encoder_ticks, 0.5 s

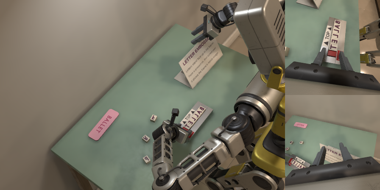R joints 73 62 -65 128 -115 65 36, 465 -153 224, 60 38 -71, 53 -85 0, 44. L joints 67 77 -99 125 -71 39 -64, 301 169 39, 0 -68 -73, -100 1 0, 44. Torso joints 389. Base. Camera -185 870 1445, 42 -42 -80, -79 -61 -9
2881,2750,1313,3506,743,2789,2453,44,2815,2929,919,3467,1235,2495,1316,44,389,0,0,2048

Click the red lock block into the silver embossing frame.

2881,2751,1313,3507,743,2789,2453,44,2842,2955,945,3494,1251,2534,1336,44,389,0,0,2048
